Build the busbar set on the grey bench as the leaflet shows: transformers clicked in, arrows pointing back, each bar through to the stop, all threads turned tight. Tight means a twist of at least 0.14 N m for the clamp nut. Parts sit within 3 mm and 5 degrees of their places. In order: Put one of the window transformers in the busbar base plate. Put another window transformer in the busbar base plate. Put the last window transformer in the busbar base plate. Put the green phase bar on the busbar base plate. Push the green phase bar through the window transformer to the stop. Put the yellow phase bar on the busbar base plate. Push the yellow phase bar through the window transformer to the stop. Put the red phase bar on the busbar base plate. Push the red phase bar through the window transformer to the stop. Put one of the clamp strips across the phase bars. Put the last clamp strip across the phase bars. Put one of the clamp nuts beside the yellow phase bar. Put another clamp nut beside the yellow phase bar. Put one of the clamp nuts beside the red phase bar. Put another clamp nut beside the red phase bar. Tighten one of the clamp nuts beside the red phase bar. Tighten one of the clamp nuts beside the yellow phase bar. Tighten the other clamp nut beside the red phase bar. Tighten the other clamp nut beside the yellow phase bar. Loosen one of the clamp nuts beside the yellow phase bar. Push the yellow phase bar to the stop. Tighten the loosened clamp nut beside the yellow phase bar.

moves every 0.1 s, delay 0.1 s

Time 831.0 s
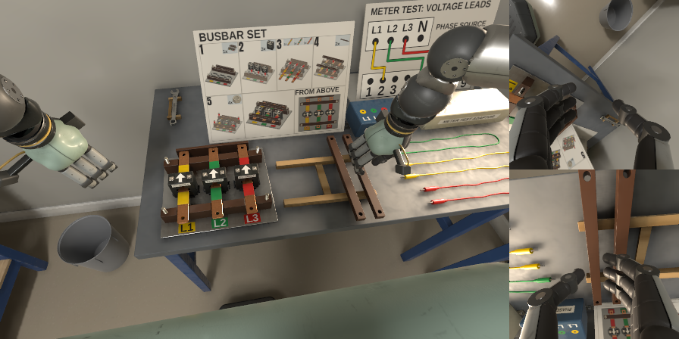C556 R570631347499599510401500487027t500477645i523521647m500522646r477521646e626536297 L412606331491594532427472562054t500537645i523465647m500465647r477465647e361526265 E491556

hold
R501507498
R501514498
R501516498
R501513499
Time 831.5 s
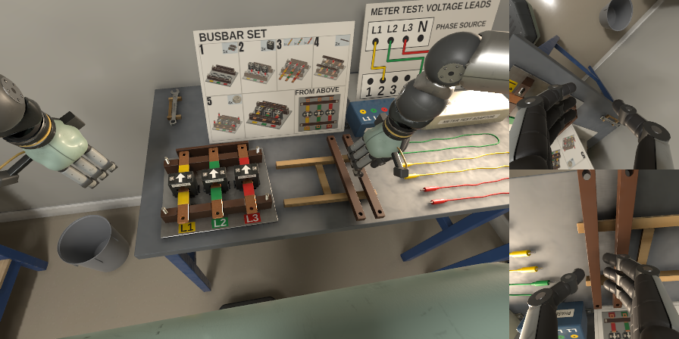C556 R570634347499599510401500487027t500477645i523521647m500522646r477521646e626538297 L412606331491594532427472562054t500537645i523465647m500465647r477465647e361526266 E491556

R501511498
R500509498
R500505499
hold
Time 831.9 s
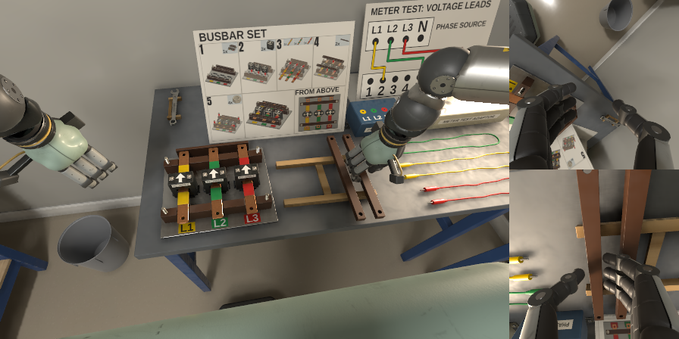C556 R570639346499599510401500487027t500477645i523521647m500522646r477521646e625539298 L412606331491594532427472562054t500537645i523465647m500465647r477465647e361526265 E491556

R500499499
hold
Rt500501500i500498500m500499500r500499500
Rt500505500i500495500m500495500r500496500
hold
Rt500505500i500495500m500495500r500496500
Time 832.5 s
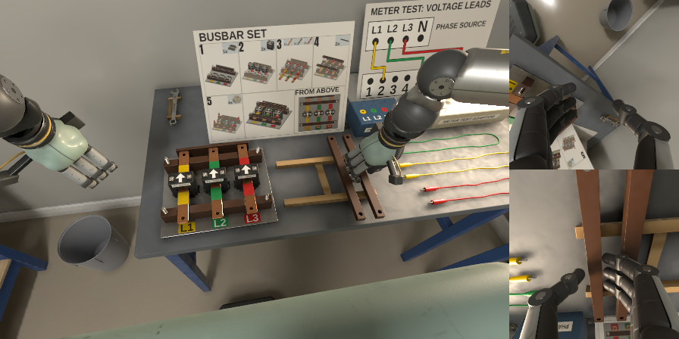C556 R570640346499599510401500487025t500478645i523520647m500520646r477520646e625540298 L412606331491594532427472562054t500537645i523465647m500465647r477465647e361526265 E491556

Rt500505500i500495500m500495500r500495500
Rt500500501i500495500m500495500
Rt500501500i500499500m500499500r500500499
Rt500510496i500496498m500497498r500497498
